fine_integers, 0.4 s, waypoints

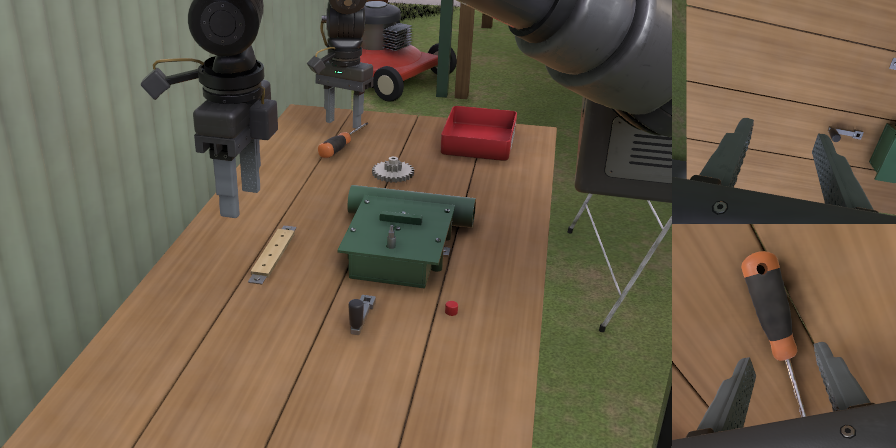R 599 -509 56, 1 6 -100, 97 -24 0, 54. L 500 270 283, 0 0 -100, 0 -100 0, 54. Base. Camera 152 1052 721, 25 -83 -49, -96 -28 -1
59883,-50911,5628,-24434,-19136,-667,5354,49975,27010,28318,-31408,61,-5,5387,0,0,0

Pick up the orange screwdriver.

59884,-50613,3584,-24263,-19349,-667,5354,50016,27031,28288,-31408,61,1,5387,8,0,2
